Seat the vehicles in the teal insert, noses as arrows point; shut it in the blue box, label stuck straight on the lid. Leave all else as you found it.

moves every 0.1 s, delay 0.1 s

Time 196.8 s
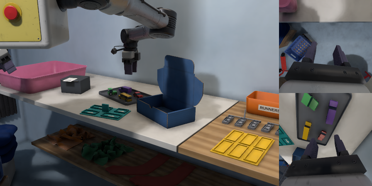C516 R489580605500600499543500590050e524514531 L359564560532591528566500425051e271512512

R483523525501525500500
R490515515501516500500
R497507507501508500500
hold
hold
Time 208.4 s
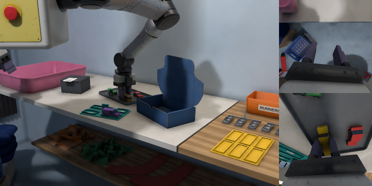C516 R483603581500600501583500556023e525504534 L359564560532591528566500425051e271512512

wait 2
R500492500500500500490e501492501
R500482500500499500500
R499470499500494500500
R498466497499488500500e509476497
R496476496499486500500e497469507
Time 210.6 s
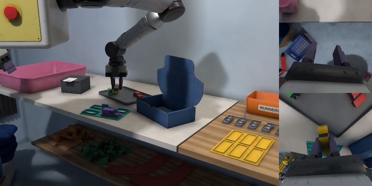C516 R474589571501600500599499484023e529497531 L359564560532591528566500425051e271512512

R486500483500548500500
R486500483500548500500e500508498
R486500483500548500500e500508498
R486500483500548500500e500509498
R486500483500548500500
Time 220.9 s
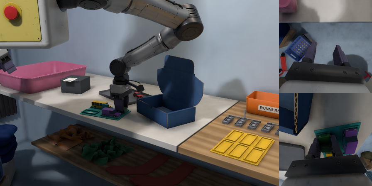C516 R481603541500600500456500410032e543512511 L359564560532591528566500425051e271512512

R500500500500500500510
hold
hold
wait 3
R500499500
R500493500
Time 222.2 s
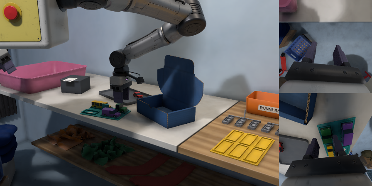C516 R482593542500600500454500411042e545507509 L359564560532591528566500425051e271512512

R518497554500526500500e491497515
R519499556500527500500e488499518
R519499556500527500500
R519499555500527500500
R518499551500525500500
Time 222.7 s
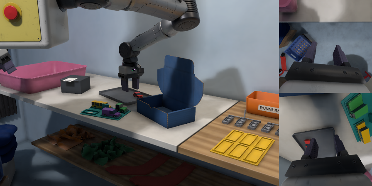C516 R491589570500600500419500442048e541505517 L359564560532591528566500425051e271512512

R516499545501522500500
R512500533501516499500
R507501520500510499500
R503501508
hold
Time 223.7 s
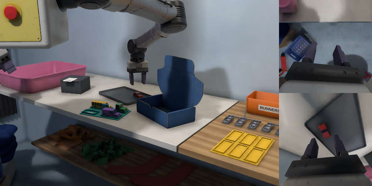C516 R499589592500600500403500474048e532508526 L359564560532591528566500425051e271512512

R501515501501486500500
R501520501501482500500
R501522501500486500500e492508504
R500523500500492500500
R500519501
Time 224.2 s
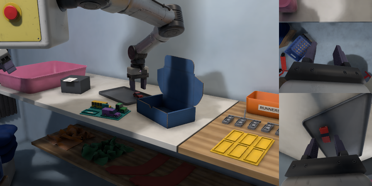C516 R499597592500600500412500453048e529512527 L359564560532591528566500425051e271512512

R500514500500499500469
R500507500500500500500
hold
hold
hold
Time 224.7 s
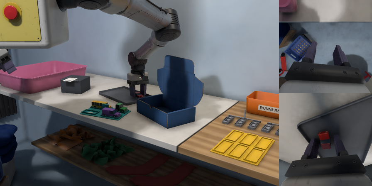C516 R499604592500600500413500450048e527515528 L359564560532591528566500425051e271512512

hold
hold
hold
hold
hold
R500493500
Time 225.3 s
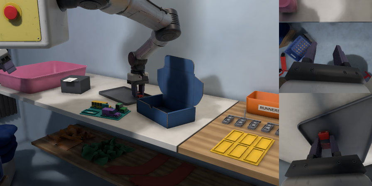C516 R499604592500600500413500450027e527515528 L359564560532591528566500425051e271512512

R500484500
R498471498500499500500
R493465492500497500500
R480474478500493500500e514482493
R467489464499489500500
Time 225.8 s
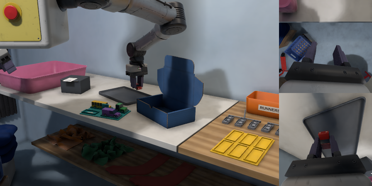C516 R497591590500600501415501447027e532509526 L359564560532591528566500425051e271512512

R459498457499487500500
R457500456499486500500
R458500457499486500500
R458500457500486501500e496503503
R457501456500486501500
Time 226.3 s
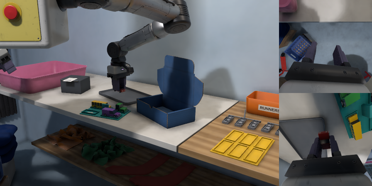C516 R475589567501600501431501428027e535507523 L359564560532591528566500425051e271512512

R457501456499486500500
R458501456499486500500
R459501458500486500500
R466508465500488500500
R475516474499492500500e482516509
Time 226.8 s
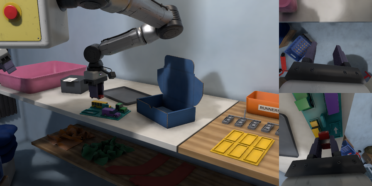C516 R453590544500600501452501412027e528512528 L359564560532591528566500425051e271512512

R487518486499496500500e488512505
R497516496e494509501
R501510500
hold
hold
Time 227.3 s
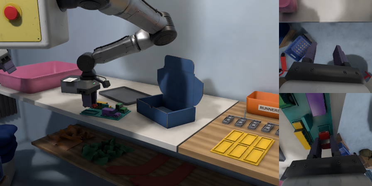C516 R448597538500600500457500410027e522519530 L359564560532591528566500425051e271512512

hold
hold
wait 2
R500505500
R500510500
R500511500
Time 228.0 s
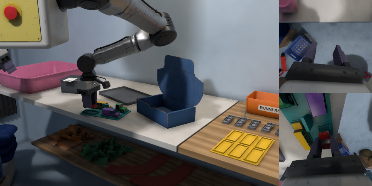C516 R448599538500600500457500410027e522519530 L359564560532591528566500425051e271512512

R500510500
R500508500
R500507500
hold
hold
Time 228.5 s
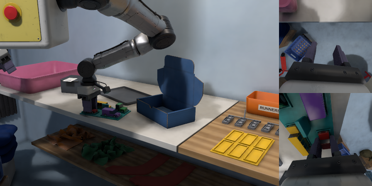C516 R448604538500600500457500410027e521522529 L359564560532591528566500425051e271512512

hold
R499501500500500501510
hold
R500501500500500500500
hold
hold
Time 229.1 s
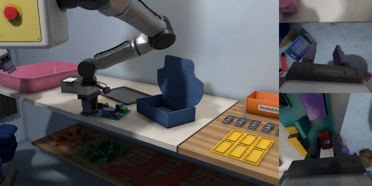C516 R448604538500600500457500410037e521522529 L359564560532591528566500425051e271512512

hold
R500495500
R500488500
R502478500
R507467500
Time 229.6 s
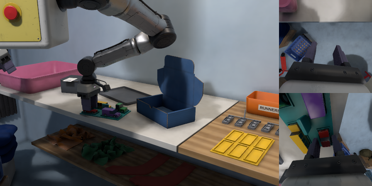C516 R448600538500600500457500410037e522521529 L359564560532591528566500425051e271512512

R519465501500500500478e521474494
R534474503e530473484
R537486503e530479479
R528493501
R515496501
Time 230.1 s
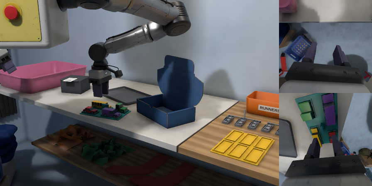C516 R462587539499600500456500410033e534509523 L359564560532591528566500425051e271512512

hold
R501500500
hold
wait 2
R500508500
R500516501
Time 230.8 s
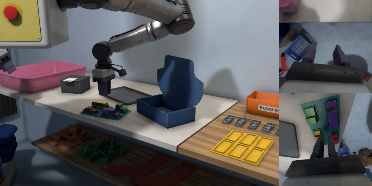C516 R464586539500600500457500410015e537507521 L359564560532591528566500425051e271512512

R500524501
R500527501
R500524500
R500518500
R500509500
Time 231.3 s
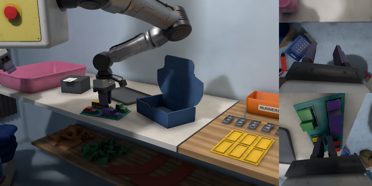C516 R464598540500600500457500410015e534514521 L359564560532591528566500425051e271512512

hold
R500500500
R501500500500500499485
R500500500
hold
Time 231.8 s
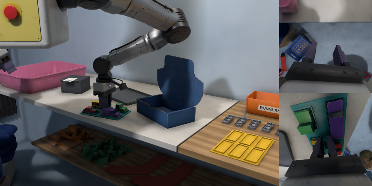C516 R464600540500600500457500410015e534515521 L359564560532591528566500425051e271512512

hold
hold
hold
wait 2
R500492500
R501483500e505488501
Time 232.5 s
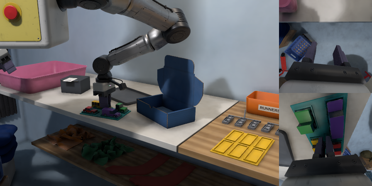C516 R464600540500600500457500410007e533515521 L359564560532591528566500425051e271512512

R501471500e508482500
R502462500500501500500e510479498
R508461497500503500500e515478491
R518466493500506500500e522479481
R531480486500510500500e527483469
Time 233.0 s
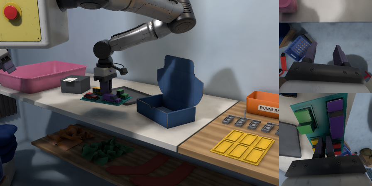C516 R467583539500600500454501411007e538506519 L359564560532591528566500425051e271512512

R542493481499514500500
R547499479500515500500
R547500479500515500500
R547500479500516500500
R547500480500516500500
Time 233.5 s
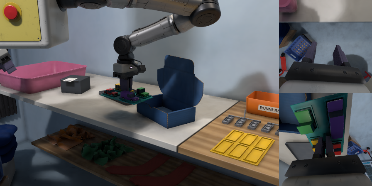C516 R490579529500600500432500426007e554499496 L359564560532591528566500425051e271512512

R547500480500516500500
R547500481500515500500
R545502490500512500500
R541503500500508500500
R531503507500504500500
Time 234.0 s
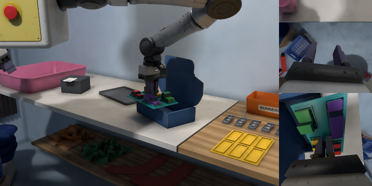C516 R515580520499600500415500447007e561492469 L359564560532591528566500425051e271512512

R520502509
R509501506
hold
hold
R500500500
hold
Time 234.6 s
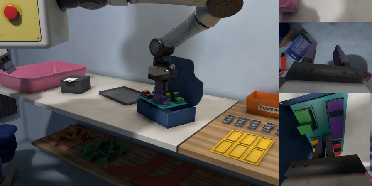C516 R522581523499600500414500448007e561491466 L359564560532591528566500425051e271512512

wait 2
R505500504
R510503507499499499500
R510511507
R507521505500499500500
R503527502
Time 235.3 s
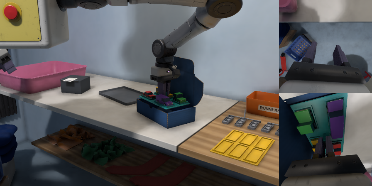C516 R526583525500600499415500448007e561491468 L359564560532591528566500425051e271512512

R501528500
R500524500
R500518500e498504513
R501513500
R501509501
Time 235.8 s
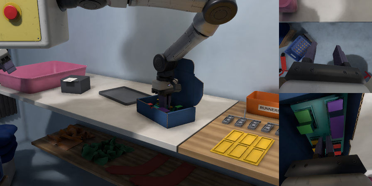C516 R526597526500600499415500447007e560496475 L359564560532591528566500425051e271512512

R500506499
hold
hold
hold
R500500500500500500517 L504500504504501503514
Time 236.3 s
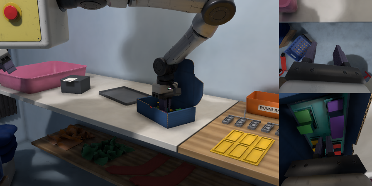C516 R526600526500600500415500447007e559497477 L359564560532591528566500425051e271512512

R500498500 L509501509509503506500
R500492500 L517502518516506511500
R500483501 L524502526523508517500
R501469501 L531501534531510522500
R500457501 L536500538535512525500
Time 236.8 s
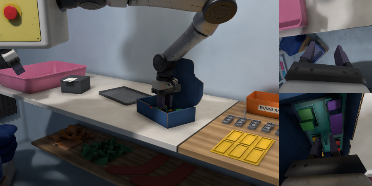C516 R526594526500600500415500447024e560495475 L367565569517584551555535424062e279518520

R496452504501498498500 L538499538537512525500
R488454510503496496540 L538498537537512525500e547519529
R474463522506492492500 L535498533534511523500e543512525
R462472533509489487500 L530497529529509520500
R455477539511487486500 L521498520520506515500
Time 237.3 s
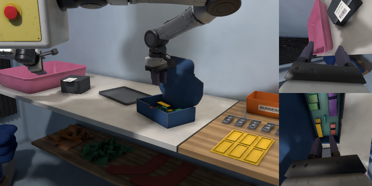C516 R519571533509599507421512440024e561490469 L387564589504541591512590459065e303530536

R453479539512486486500 L512499512512504509500
R453480539513486487500e482505561 L506500505506502504500
R453479539514487488500e476502562
R454478540515487488500
R453479539515486489500
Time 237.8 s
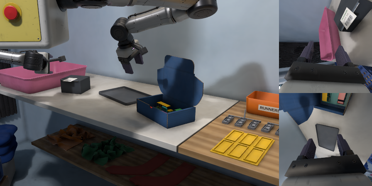C516 R494560554528589535444545430064e552493501 L392564593505526596499597474065e311532540

R452479539515486490500
R452478539516487491500
R452478539517487491500e462496544
R452478539517486492500
R452477539517486493500
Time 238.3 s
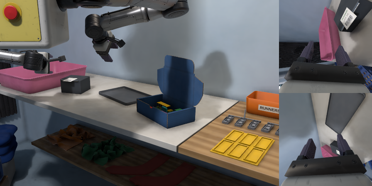C516 R467548575530568567472573438064e533494528 L392564593505526596499597474065e311532540

R451478538518486494500
R451478538518486495500e462495526
R451478538518487496500e465492523
R454478536517487497500e466493519
R458480531516488498500e470494515 L500500500
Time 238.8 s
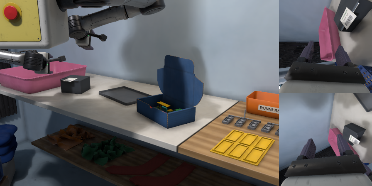C516 R441536596515539591494592461064e512491544 L392564593505526596499597474065e311532540

R470486522512491499500
R482492514507494500500
R493497507503497500500
R498499502
hold
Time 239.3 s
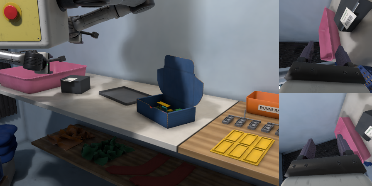C516 R429530605505524597499597476064e502490549 L392564593505526596499597474065e311532540

hold
hold
hold
R501500500
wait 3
B500500498
B500500491
B500500481
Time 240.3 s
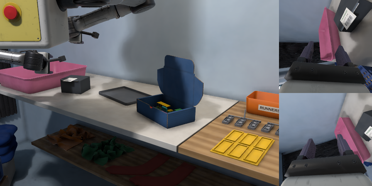C516 R430530605506524597499597476064e503490548 L393564594506526596499597474065e312532541

B500500471
B500500462
B500500454
B500500446
B500500438
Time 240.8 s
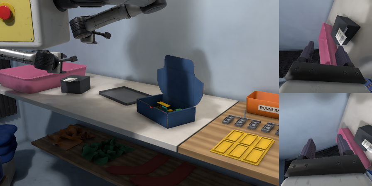C516 R450530601518524595496597476064e513490537 L411564594518526595495597474065e322532551

R501501500 B500500432
B500500428
B500500424
B500500421
B500500419
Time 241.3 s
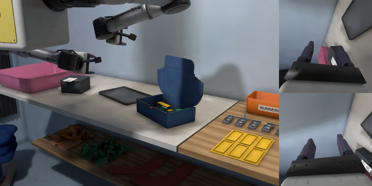C516 R487530584543524587489597478064e531490507 L448564589543526587489597477065e349532570

B500500419
B500500420
B500500423
B500500427
B500500431
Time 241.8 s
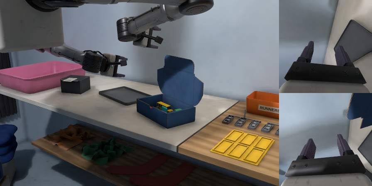C516 R522530555567524570483597482064e540490468 L486564571567526570482597481065e386532582

B500500436
B500500443
B500500451
B500500460
B500500469
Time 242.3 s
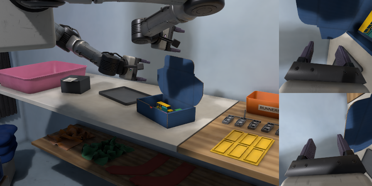C516 R542530526581524553480597487064e539490434 L511564550581526553478597486065e420532584

B500500478
B500500488
hold
hold
R504503506 L499507502 B500500500
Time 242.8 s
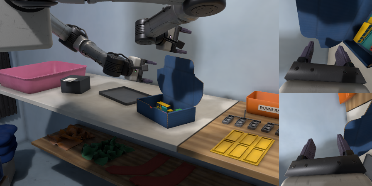C516 R545530520583524549479597487064e538490428 L514564545583526549478597487065e425532583

R509505513 L498515504
R513507518500499500500 L495526507
R513508519 L494533508500499500500
R510510514 L495531506e495510495
R506511508 L497523503e499506496
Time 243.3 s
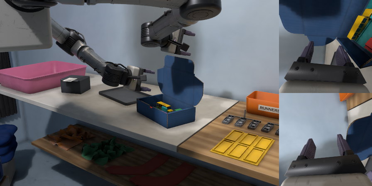C516 R550534528583524550479597487064e537492432 L513576548583526550478597486065e422536582

R502510503 L499515502
R498509499 L499512500
R490507494e500502499 L500507499
R483506489e500502499
R481509488
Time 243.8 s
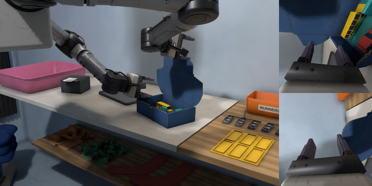C516 R549538528583524550480597488063e536495434 L512582549583526550478597487063e422538580

R483512489
R485514491
R487517492
R489520493
R491524495
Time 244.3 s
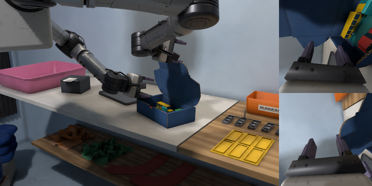C516 R541541523583523550480597488060e536498433 L512582549583526550478597487063e422538580

R495529497e496516504
R498526499e496514504
R502524501e496512504
R504518502
R501505501
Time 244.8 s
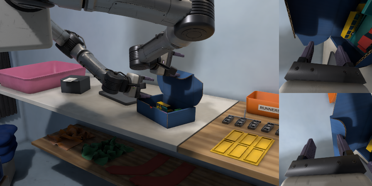C516 R540553522583524550479597488063e535505434 L512582549583526550478597487063e422538580

R497491498
R497479498
R496474497 L500502500
R489477491499499501500e505483494 L500496500
R484486482497498502500 L500489501500501501500
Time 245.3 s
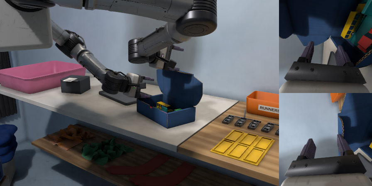C516 R538545521583525550479597487064e535502433 L512582549583526550478597487064e422538580

R496505476491493505500 L500480506500505507500
R514522473484488508500 L501476514500509513500
R526530472481485509500e508480458 L502477521501514519500
R528532472480484510500e505478464 L501483523501517523500
R527533471480484511500e503477469 L500486525501517525500
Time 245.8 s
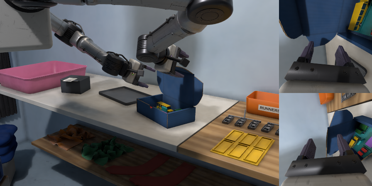C516 R542553508569547556473587460064e539493418 L513571555582544537455589493065e419526589

R527531472481485511500e501484475 L502486525500517524500
R532522484485489508500e500492487 L512487523500514519500
R534513498490493505500e500498499 L520490522500509513500
R528506506495496503500e500502503 L521495516500504507500
R518501508 L516499509
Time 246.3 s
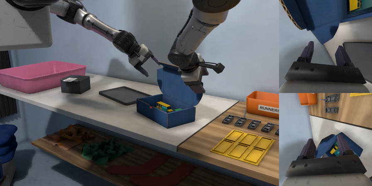C516 R560565500548571552473568432064e540487408 L519565568568570518427568508065e422500597

R507499505 L508499503
R502500502
hold
hold
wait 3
R506500504 L506500503499500501500
